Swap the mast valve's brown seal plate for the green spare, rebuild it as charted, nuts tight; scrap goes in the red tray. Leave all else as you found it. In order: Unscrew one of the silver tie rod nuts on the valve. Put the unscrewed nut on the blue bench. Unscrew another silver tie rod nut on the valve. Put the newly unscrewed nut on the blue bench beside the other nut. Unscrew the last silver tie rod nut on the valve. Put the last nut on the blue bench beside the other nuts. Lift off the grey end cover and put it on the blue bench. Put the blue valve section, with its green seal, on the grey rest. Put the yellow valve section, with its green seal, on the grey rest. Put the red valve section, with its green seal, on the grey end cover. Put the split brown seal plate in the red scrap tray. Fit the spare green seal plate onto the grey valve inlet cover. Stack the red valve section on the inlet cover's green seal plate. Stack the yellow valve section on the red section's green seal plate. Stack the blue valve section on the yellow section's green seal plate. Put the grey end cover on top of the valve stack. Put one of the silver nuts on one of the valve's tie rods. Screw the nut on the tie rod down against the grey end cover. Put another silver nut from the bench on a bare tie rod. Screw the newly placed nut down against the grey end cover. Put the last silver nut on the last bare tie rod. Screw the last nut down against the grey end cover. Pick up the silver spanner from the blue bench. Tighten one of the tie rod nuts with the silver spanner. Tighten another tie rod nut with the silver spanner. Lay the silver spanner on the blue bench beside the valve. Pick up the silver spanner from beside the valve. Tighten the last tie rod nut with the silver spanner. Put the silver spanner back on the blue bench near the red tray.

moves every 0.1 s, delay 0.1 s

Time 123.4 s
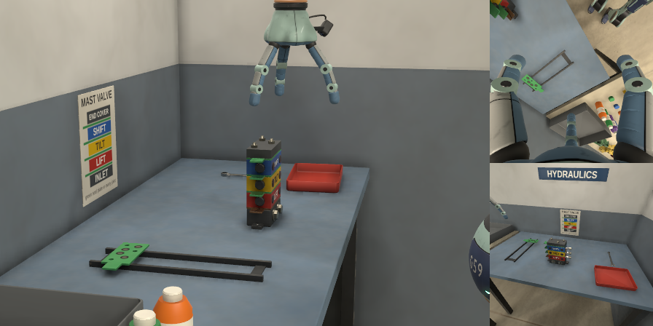C513 R520545579500600500518500402142t500418647i571541647m429541647e600455562

hold
R500503500
R501511500e500510500
R501519500e501521499
R502523501e501527499
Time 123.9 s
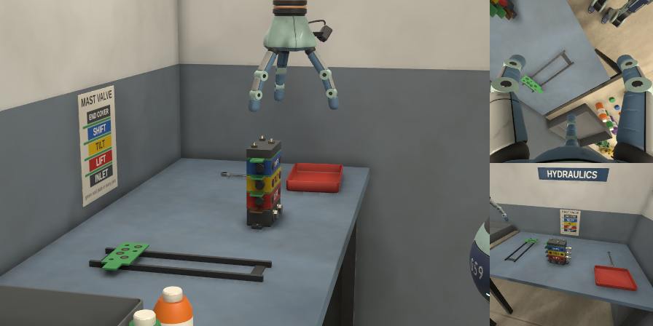C513 R520551579501600500518500402142t500418647i571541647m429541647e600459562

R502522500500500500500e500525499
R499522500e500523500
R497520500e500522500
R499519500e501521499
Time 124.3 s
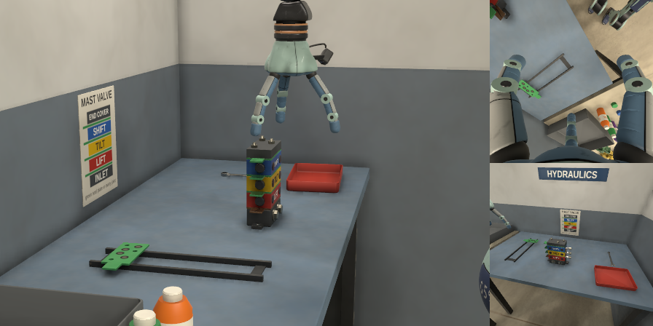C513 R520560580501600500518500402142t500418647i571541647m429541647e600470561

R500518500e501520499
R499518500e501520499
R499514500e502519499
R500506500500500501500e503511499
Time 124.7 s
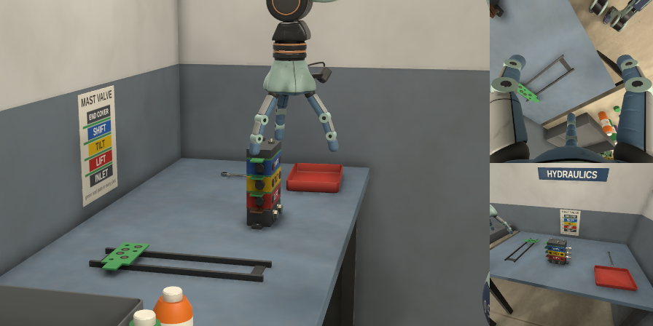C513 R520568579501600500518500402142t500418647i571541647m429541647e600479561

hold
hold
hold
hold
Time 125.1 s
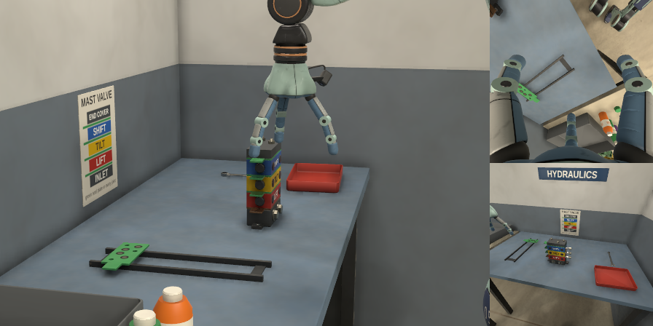C513 R520568579500600500518500402142t500418647i571541647m429541647e601480561

hold
B504496500
B513489500
R498501501 B522482500
B529476500
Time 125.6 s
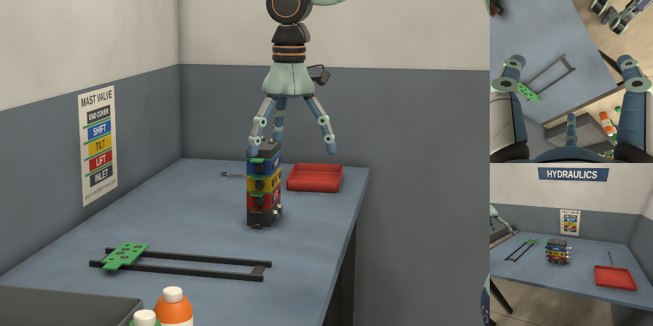C513 R517568582499600500518500402142t500418647i571541647m429541647e595480564

B534471500
B537469500
B537469500
B533472501
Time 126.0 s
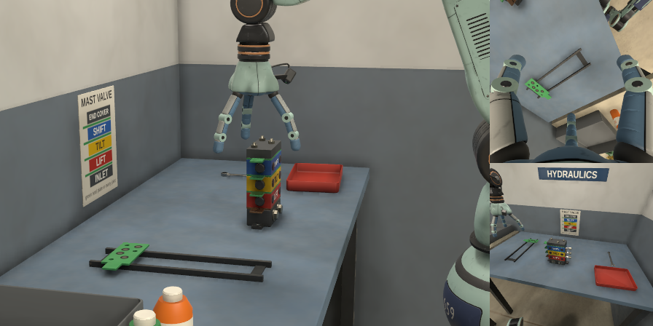C513 R499568592499600500518500402142t500418647i571541647m429541647e577480575

B527477501
B519484500
B510492500
hold
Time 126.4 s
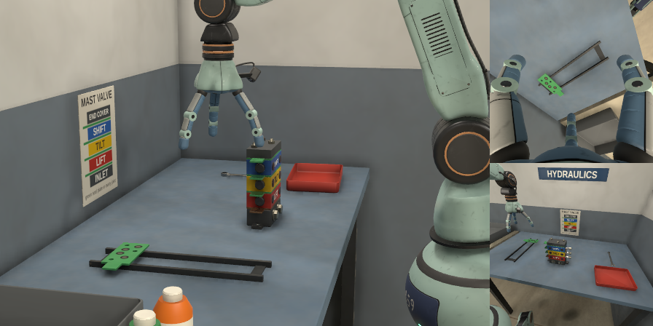C513 R486568599500600500518500402142t500418647i571541647m429541647e567480581

hold
hold
hold
hold
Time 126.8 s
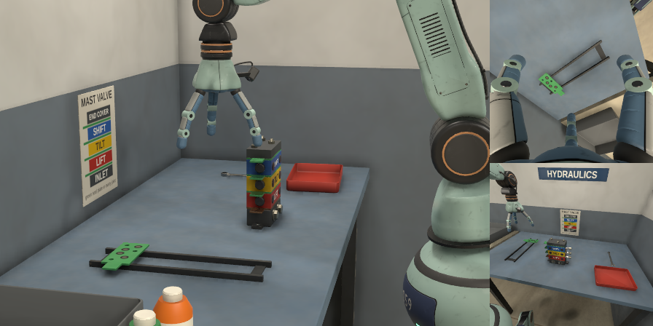C513 R486568598500600500518500402142t500418647i571541647m429541647e567480580

hold
hold
hold
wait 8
R501500504500509500500t500512500i490494500m510494500
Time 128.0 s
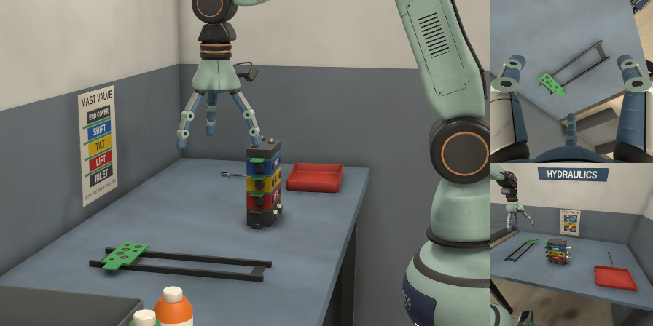C513 R486568598500600500518500402142t500418647i571541647m429541647e567480580

R503499509500520500500
R505499514500533500500t500510499i491495499m509495499
R507499518500544500500t500507499i491495499m509495499
R508498521500551500500t500506500i490495500m510495500
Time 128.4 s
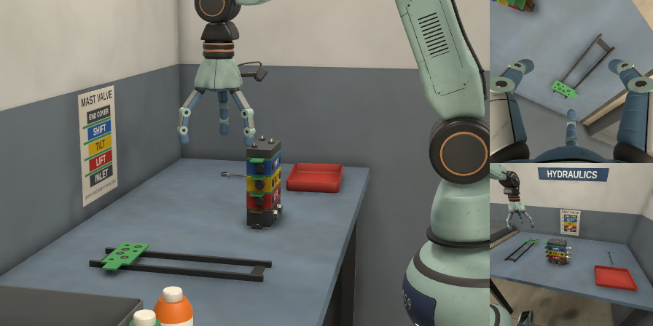C513 R488568604500600500470500404119t500432646i558533647m442533647e568479581

R508498522500553500500t500505500i490494500m510494500
R508498523500555500500t500506500i489494500m511494500
R508498523500555500500t500507500i490494500m510494500
R508498523500555500500t500508500i490494500m510494500
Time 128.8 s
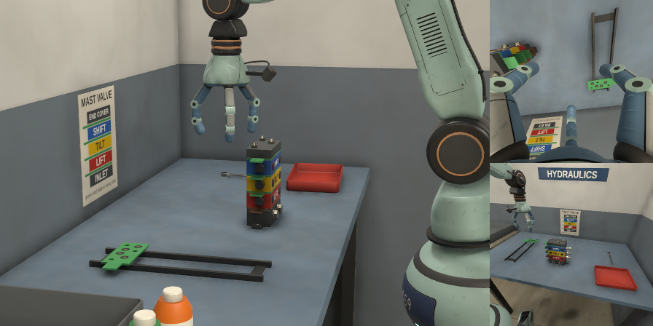C513 R491567614499600500410499457094t500440646i545526647m455526647e568479583

R508499523501555500500t500509500i490494495m510494495
R508499522501554500500t500509500i490494492m510494492
R508498522500554500500t500509500i488493487m512493487
R508498523500555500500t500511495i489494490m511494490
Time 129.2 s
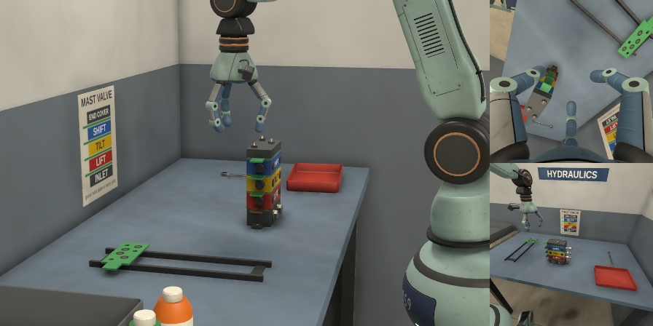C513 R495566624500600500407500538065t500451647i531518638m469518638e568479584

R508498523500555500500t500512492i490494494m510494494
R508498522500554500500t500512489i491495498m509495498
R508498522500554500500t500513491i490494500m510494500
R508499522500555500500t500510494i496497500m504498500
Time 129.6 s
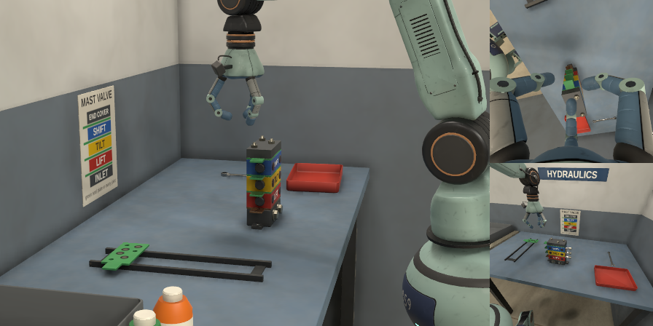C513 R498565635500600500466500594036t500468635i519511633m481511633e567480587

R508498523501556500500t500507497i496497500m504498500
R508498523501554500500t500505499i498499500
R509499522500554500500t500504500
R509498522500555500500t500505500m501499500
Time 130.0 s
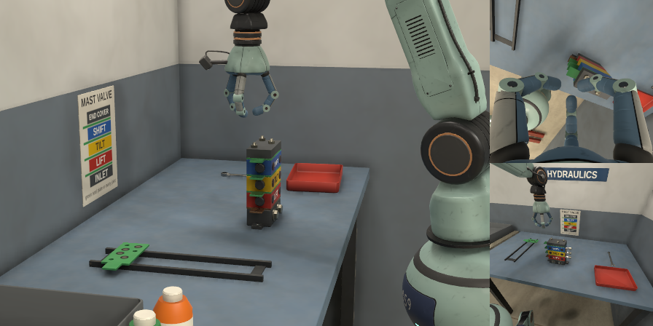C513 R502564645500600500549500587025t500476633i516509633m484509633e566481591

R508499522501553500500i498499499m502499499
R506506519501546500500t500506497i492496495m507496495
R505512515500537500500t500502499i498499499m502499499
R503515508500521500500t500505498i495497497m505497497
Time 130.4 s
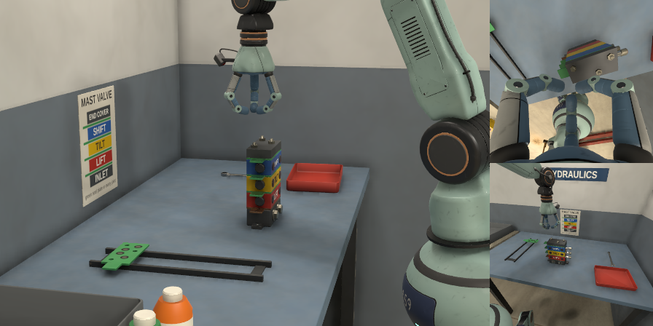C513 R504566653500600500593500535014t500482631i511507630m488507630e564482595

R501516503t500501502i504502503m496502503
R500510500i504502502
hold
hold
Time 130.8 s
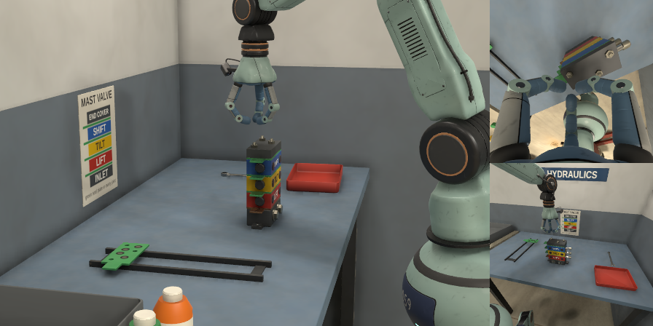C513 R505571654500600500596500529018t500483633i514508632m485508632e563483596

R500500500
R500502500
R500508499
R500516498
R499521498
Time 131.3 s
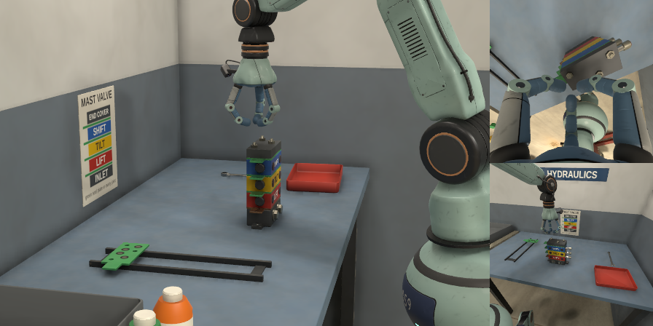C513 R505573654500600500596500529019t500483633i515509632m485509633e562483596

R499523498
R500520498
R500514499
R500508500
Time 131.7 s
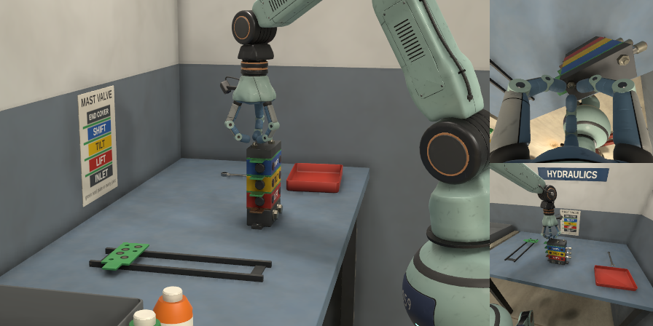C513 R504582653500600500596500529019t500483633i515509632m485509633e560484598

hold
R500500500
Rt500506500i496498500m505497500
hold
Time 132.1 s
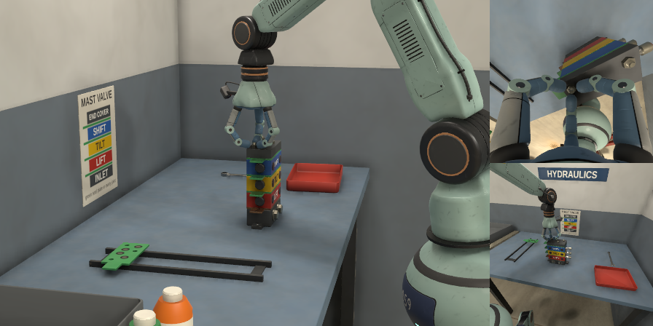C513 R504584653500600500596500529017t500484633i514508632m485508633e560484598

Rt500505500i496498500m505497500
Ri496497500m505497500
Rt500499499i496497500m505497499
Rt500503497i496498497m504498496
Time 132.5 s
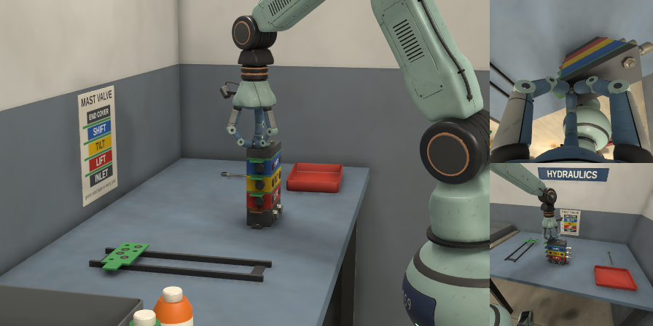C513 R505583653500600500596500529008t500487633i511506633m490505634e560484598

Rt500504497i496498496m505498495
Rm504498496
Ri496498497
Rt500504498i495497496m505496496
Ri494496496m506496496
R500501500500496500500
R500501500500477500500t500505497i493495494m507495494
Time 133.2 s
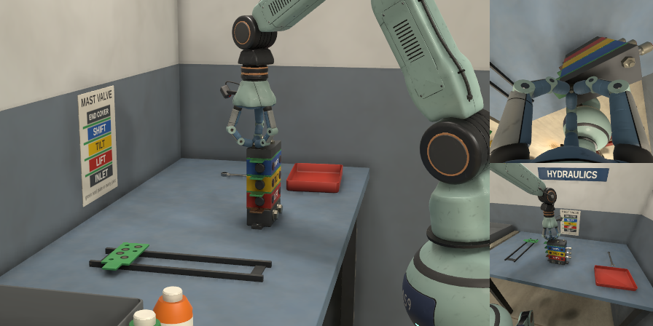C513 R504584653500600500595500532008t500488632i511506632m490506632e560484598

R500501500500457500500
R500501500500448500500t500506496i491495493m509494493
R500500500500446500500
R500500500500444500500t500507496i490494492m510493492
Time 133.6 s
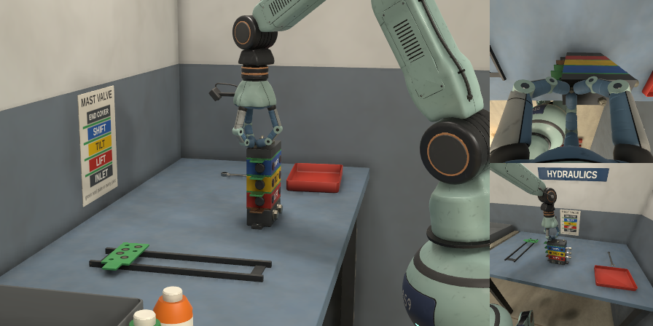C513 R505584653500600500550500587008t500488632i511506632m490506632e560484598

R500500500500446500500
R500500500500446500500t500508495i489493491m511493491
R499500500500445499500t500509495i488492490m512492490
R499500499500445499500
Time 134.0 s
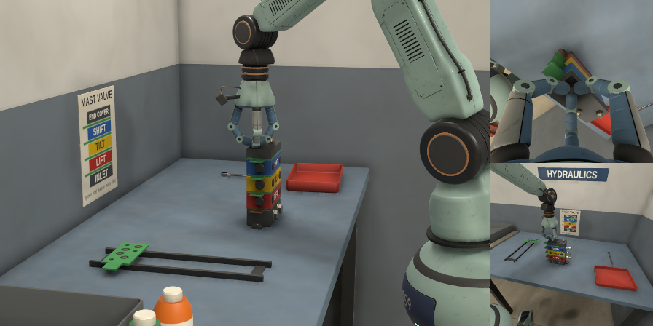C513 R505583653500600500470500595007t500488632i511506632m490506632e560484598

R500500499500446500500t500510494i487492489m513491489
R500501499500445500500i486491488m514491488
R500501499500446500500
R500501499500446500500t500511493i485490486m515490486
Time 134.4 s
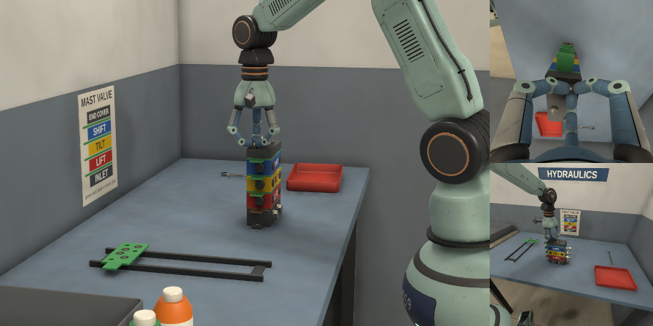C513 R505583653500600500409500542007t500489632i510507632m490506633e560484598

R500501499500445500500
R500501499500445500500t500512492i484489485m516489485
R500501499500445499500
R500500499500446499500i483489484m517488484
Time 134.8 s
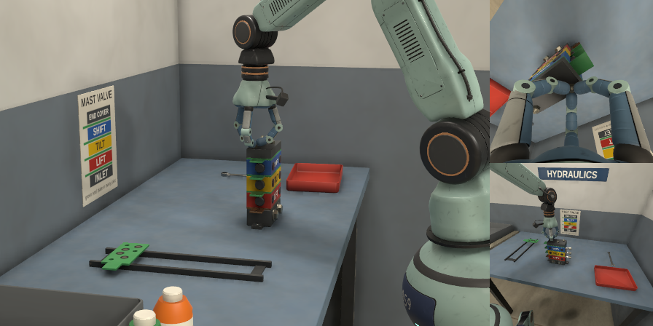C513 R504583653500600500407500462007t500489632i510507632m490506632e560484598

R500500499500445500500
R500501499499446500500t500513491i482489483m518488483
R500501499500446500500
R501501499500445500500
